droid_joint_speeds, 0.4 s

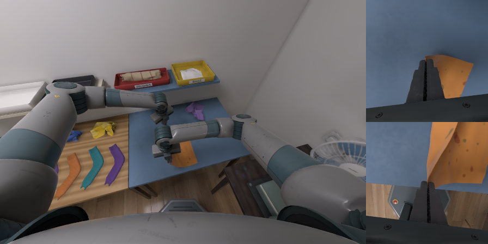R joints 59 7 -93 110 59 -95 91, 390 77 128, -1 -1 -100, 21 -98 1, 2. L joints 79 26 -107 95 67 -68 118, 632 125 135, 17 4 -99, 66 -75 8, 2. Torso joints 869. Base. Head 0 52. Camera 132 1 807, 62 0 -79, 0 -100 0

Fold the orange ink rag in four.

[-0.06, -0.14, -0.04, -0.17, -0.06, 0.04, -0.01, 1.00, -0.05, 0.11, -0.04, 0.02, -0.07, 0.08, -0.04, 1.00, 0.000, 0.000, 0.000, 0.000, 0.00, 0.00]
